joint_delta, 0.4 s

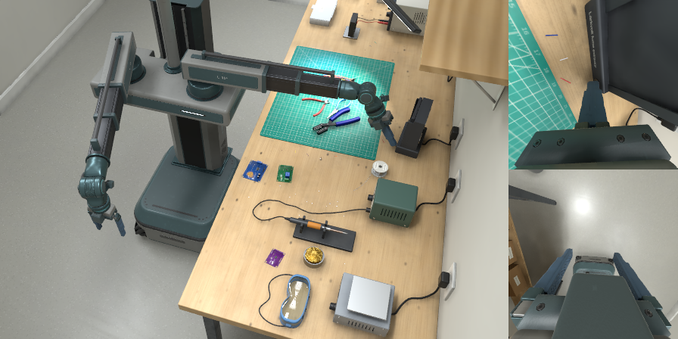R joints -20 126 153 0 -90 20, 689 58 -15, 0 0 -100, 0 -100 0, 80. L joints 93 103 120 8 -56 -104, 45 929 28, 9 57 -82, 13 81 58, 0. Torso joints 594. Camera 1408 816 1399, -61 -20 -77, -30 95 -1

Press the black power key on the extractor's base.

L500500500500501499501
